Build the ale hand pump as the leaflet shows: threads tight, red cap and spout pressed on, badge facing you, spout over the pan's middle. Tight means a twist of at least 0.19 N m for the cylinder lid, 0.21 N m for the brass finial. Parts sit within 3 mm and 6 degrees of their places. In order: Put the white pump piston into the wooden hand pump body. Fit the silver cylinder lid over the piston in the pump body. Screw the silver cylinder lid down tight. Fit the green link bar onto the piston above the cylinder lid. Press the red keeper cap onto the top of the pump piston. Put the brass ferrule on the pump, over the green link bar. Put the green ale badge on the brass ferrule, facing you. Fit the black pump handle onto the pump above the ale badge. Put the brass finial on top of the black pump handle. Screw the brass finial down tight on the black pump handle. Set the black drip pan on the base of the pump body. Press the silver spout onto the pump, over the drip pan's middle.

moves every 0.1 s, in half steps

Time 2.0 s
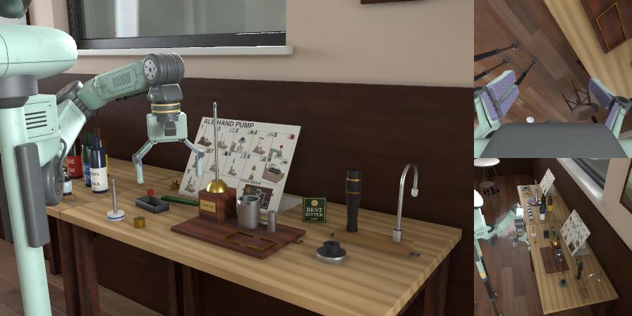C513 R458572519501600500596499528120e391534571

R442512593500452502500
R446510594500452502500e379504477
R446510596502452502500e383488464
R442510593502450500500e395494459
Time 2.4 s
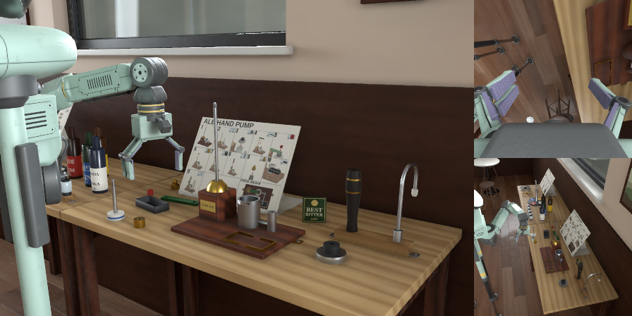C513 R446574539500600500580500560120e365534566

R442512593502450500500
R444512593502452500500
R444512595502452502500
R444510591500452502500e441490459
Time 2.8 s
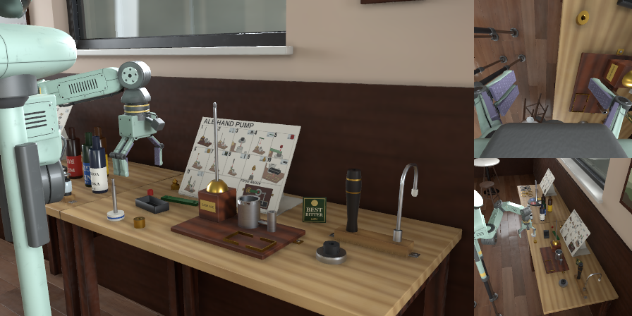C513 R434577559500600499554500584120e348537559

R444510593500450500500e446474451
R442510595502450500500e455480458
R444512593502452500500
R444512595502450500500
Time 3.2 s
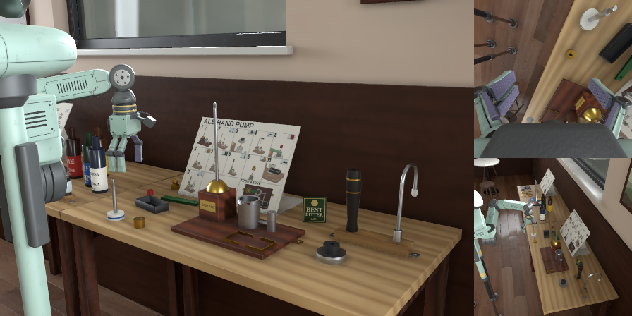C513 R421579579500600499520501598120e338534550

R446512594502452500500
R444510593502452502500
R446510592502454502500
R448510588502454500500
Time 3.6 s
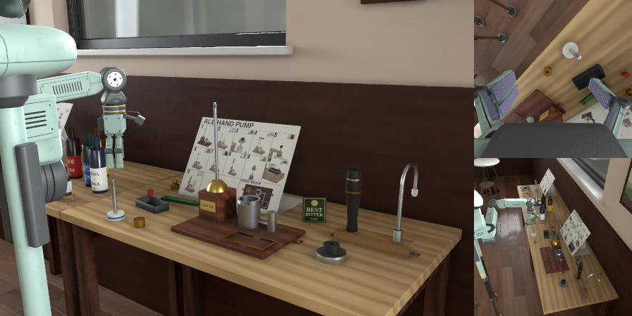C513 R409581599500600499484501599120e335535549

R460510571502462500500
R467508559502470500500
R478504540502480500500
R488502525502488500500
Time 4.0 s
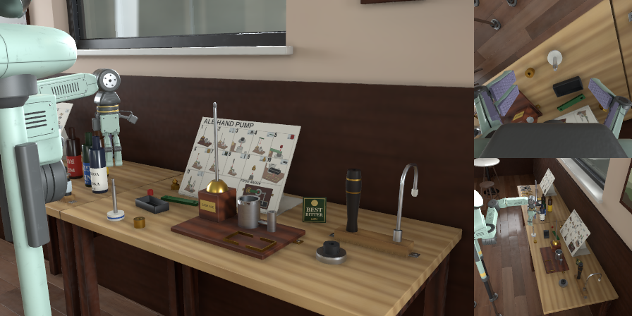C513 R402583610500600499465501594120e336535549

R495502512
hold
hold
hold
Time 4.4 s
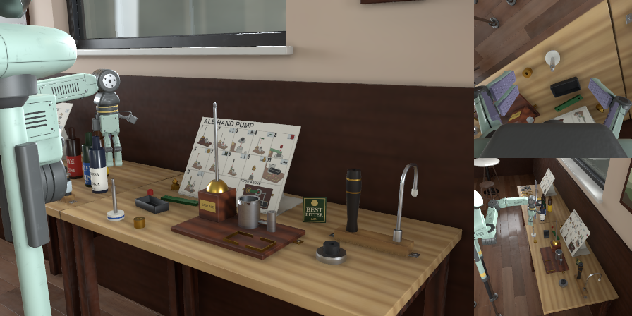C513 R402583611500600500464500593120e336536550

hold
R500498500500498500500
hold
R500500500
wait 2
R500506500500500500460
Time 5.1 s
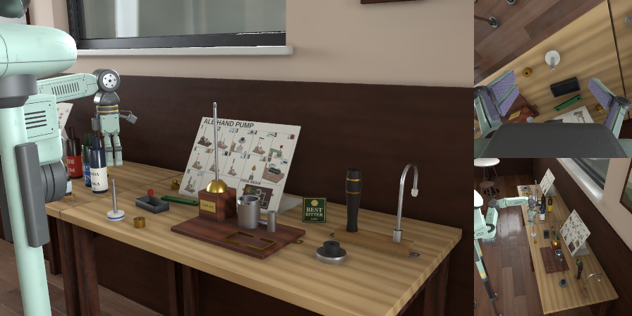C513 R402583611500600500463500593120e336535550

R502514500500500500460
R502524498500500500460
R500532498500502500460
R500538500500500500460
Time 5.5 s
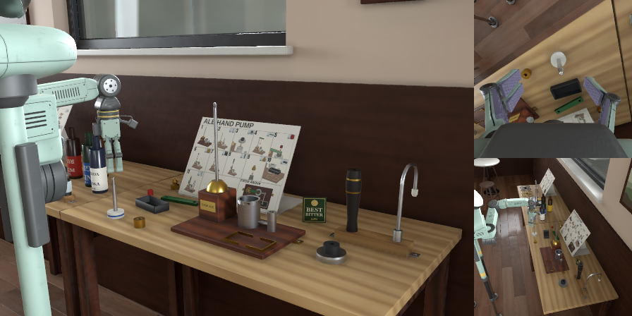C513 R402587610500600500463500593103e336538550

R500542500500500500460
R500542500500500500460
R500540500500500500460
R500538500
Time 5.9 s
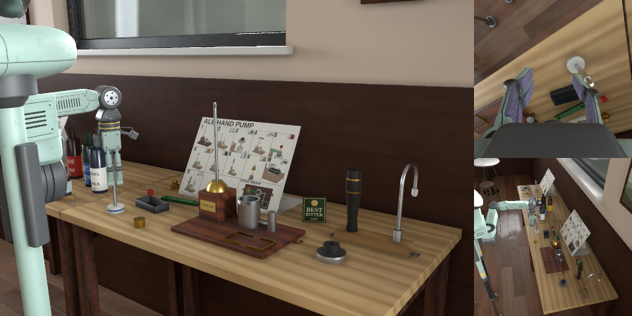C513 R402596610500600500463500593066e335542551

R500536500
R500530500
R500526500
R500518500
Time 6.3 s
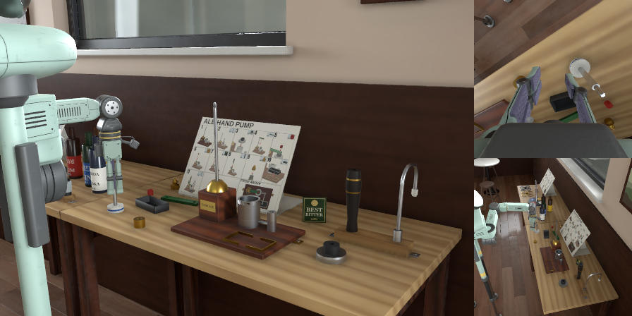C513 R402603610500600500463500593045e334545551

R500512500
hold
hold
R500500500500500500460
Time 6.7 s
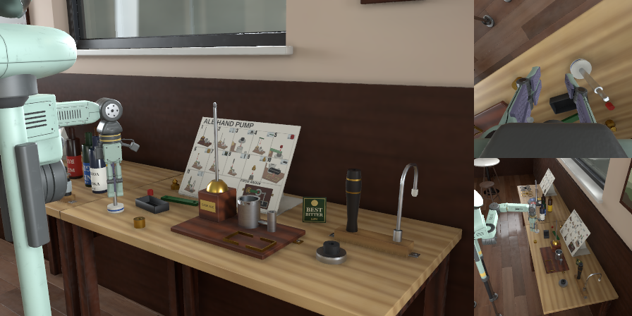C513 R402604610500600500463500593045e334545551

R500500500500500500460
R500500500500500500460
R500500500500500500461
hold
